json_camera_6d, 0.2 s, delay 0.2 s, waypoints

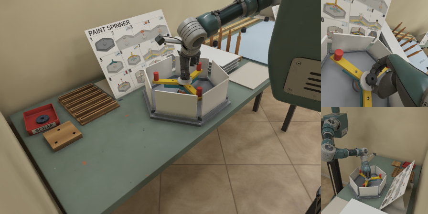R 96 -129 875, 3 80 59, 9 -59 80, 22, tips 3 28 122, 24 65 124, 7 65 124, -10 42 56, -22 42 51. Base. Camera 529, -5 -80 -60
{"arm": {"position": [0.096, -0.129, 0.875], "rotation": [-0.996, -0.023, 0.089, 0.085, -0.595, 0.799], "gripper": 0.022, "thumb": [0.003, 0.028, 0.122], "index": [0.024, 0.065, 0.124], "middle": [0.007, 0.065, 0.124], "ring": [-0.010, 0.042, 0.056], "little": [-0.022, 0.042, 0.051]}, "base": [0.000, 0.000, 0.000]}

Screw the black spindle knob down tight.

{"arm": {"position": [0.096, -0.129, 0.874], "rotation": [-0.976, 0.156, -0.153, -0.216, -0.572, 0.792], "gripper": 0.009, "thumb": [0.025, 0.055, 0.113], "index": [0.021, 0.053, 0.120], "middle": [0.005, 0.054, 0.120], "ring": [-0.011, 0.042, 0.056], "little": [-0.022, 0.042, 0.051]}, "base": [0.000, 0.000, -0.001]}
